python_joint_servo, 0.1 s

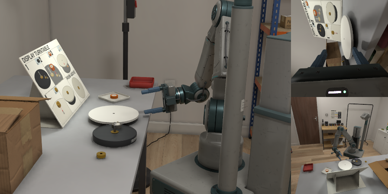R joints 55 34 18 132 79 73 -75, 465 -44 67, 54 83 -15, -6 -14 -99, 74. Torso joints 330. Base. Camera -662 1036 580, 69 -66 -30, -69 -73 2
arm.servo_j([0.955, 0.594, 0.318, 2.309, 1.375, 1.283, -1.311])
arm.gripper.move(0.074)
torso.move(0.330)
base.move(0.000, 0.000, 0.000)

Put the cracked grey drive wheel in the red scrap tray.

arm.servo_j([0.959, 0.489, 0.334, 2.278, 1.289, 1.327, -1.337])
arm.gripper.move(0.064)
